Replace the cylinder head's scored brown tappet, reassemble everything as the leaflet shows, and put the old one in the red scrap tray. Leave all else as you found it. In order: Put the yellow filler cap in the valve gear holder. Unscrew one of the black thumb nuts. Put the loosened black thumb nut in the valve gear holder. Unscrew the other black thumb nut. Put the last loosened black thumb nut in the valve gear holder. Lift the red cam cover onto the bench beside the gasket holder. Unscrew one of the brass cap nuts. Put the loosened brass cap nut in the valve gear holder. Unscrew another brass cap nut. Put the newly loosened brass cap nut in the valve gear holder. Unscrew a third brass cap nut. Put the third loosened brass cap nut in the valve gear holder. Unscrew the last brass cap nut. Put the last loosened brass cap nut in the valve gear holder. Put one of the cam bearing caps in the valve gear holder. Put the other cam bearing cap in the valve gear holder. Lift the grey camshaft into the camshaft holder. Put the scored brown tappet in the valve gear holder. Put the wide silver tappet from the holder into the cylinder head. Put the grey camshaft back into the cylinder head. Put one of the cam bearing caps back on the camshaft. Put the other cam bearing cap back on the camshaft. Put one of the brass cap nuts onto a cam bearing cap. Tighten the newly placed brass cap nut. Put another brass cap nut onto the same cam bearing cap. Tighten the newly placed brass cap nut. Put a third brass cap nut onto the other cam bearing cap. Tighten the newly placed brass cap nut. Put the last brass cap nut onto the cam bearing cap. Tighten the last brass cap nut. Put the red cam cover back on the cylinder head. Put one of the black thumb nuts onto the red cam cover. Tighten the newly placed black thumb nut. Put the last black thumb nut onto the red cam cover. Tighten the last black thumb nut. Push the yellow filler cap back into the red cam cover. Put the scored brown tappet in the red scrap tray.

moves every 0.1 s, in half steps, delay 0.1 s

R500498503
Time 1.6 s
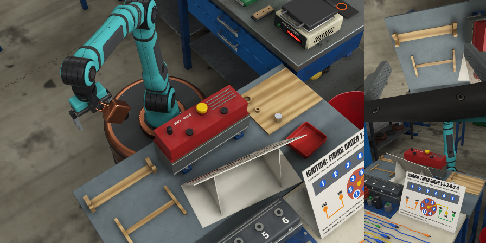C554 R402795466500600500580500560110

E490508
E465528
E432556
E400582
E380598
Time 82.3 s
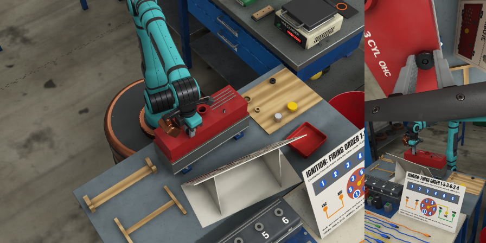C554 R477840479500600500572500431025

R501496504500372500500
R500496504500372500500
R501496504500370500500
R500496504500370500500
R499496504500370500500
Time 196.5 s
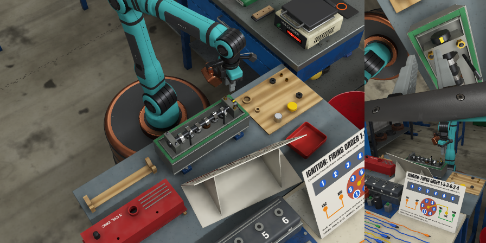C554 R517836526500600500536500407025

R478520484500544500500
R486522492500536500500
R493522497498526500500
hold
hold
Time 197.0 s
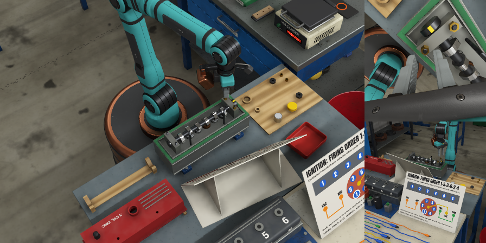C554 R513841523500600500508500400025

hold
R498500502500500500500
hold
R500504502
R500514502
R500526502
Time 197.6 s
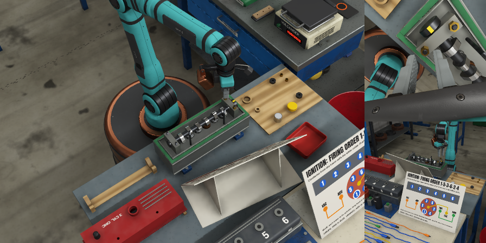C554 R513842523500600500507500400025

R498532502
R498528502
R498518500
R500510500
hold
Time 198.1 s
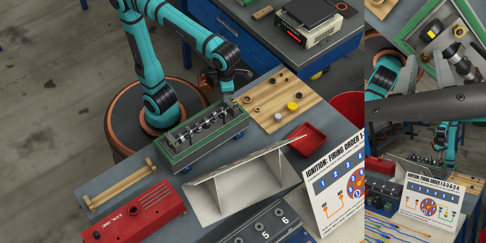C554 R513848523500600500507500400025

hold
hold
R498498502500500500475
hold
hold
hold
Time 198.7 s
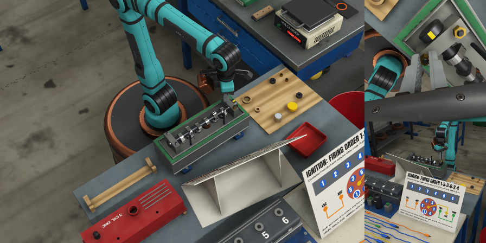C554 R513848523500600500507500400012

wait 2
R498498502500454500500
R498496502500408500500
R498496502500378500500
R497496501500372500500
R497496501500372500500
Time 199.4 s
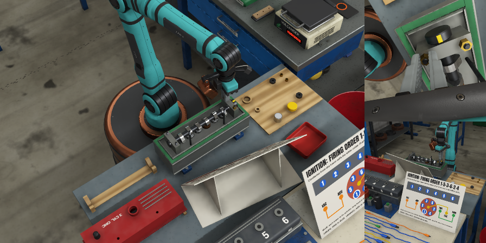C554 R513848523500600500550500413012

R497496500500372500500
R498496501500372500500
R498496501500372500500
R498496500500372500500
R498496500500372500500
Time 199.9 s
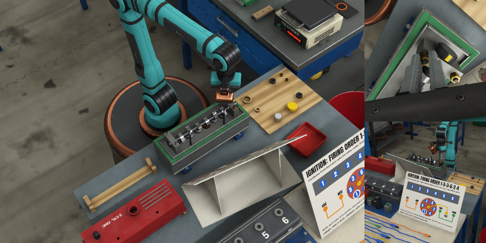C554 R513848523500600500600500497012

R498496500500372500500
R498496499500372500500
R499496502500372500500
R499494501500370500500
R498494501500370500500
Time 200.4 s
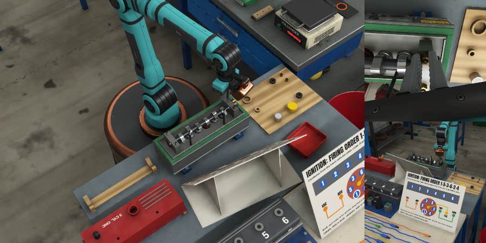C554 R513848523500600500555500583012

R498494501500372500500
R498494500500372500500
R498494500500372500500
R498494501500372500500
R499494502500372500500
